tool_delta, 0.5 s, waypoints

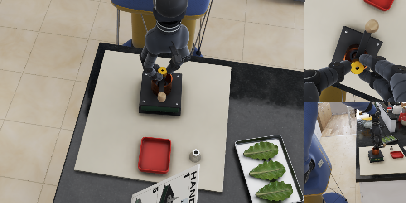R 50 964 681, -1 100 0, -97 -1 -24, 12, tips 0 -18 176, 15 16 178, -15 17 178. Camera 1122, 2 86 51, 100 -2 0

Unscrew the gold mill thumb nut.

R498501499500501401488t500511496i500490496m500491497
